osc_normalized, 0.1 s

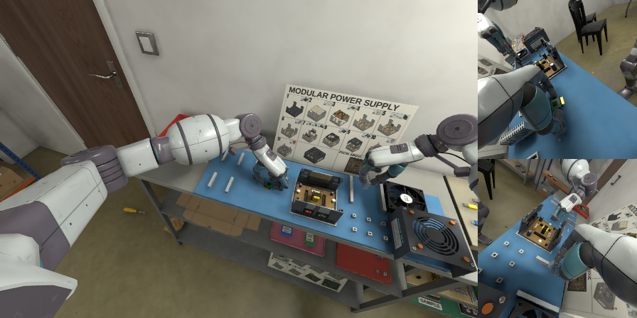R 644 -304 954, 0 1 -100, 8 100 1, 0, tips 22 45 153, 24 74 154, 9 56 78. L 604 20 861, -9 0 -100, 24 97 -2, 22, tips 24 -29 133, 25 -88 135, 9 -55 93. Base. Head 14 48. Camera 140 20 1517, 64 16 -75, 25 -97 0

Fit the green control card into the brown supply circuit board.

[0.000, 0.000, 0.000, 0.000, 0.000, 0.000, 1.00, 0.000, 0.000, 0.000, 0.000, 0.000, 0.000, 0.000, 0.000, 0.000, 0.000, 0.001, -0.009, 0.000, 0.000, 0.000, 0.71, 0.000, -0.019, 0.000, 0.000, 0.025, 0.000, 0.000, 0.000, 0.000, 0.000, 0.000, 0.000, 0.000, 0.000]
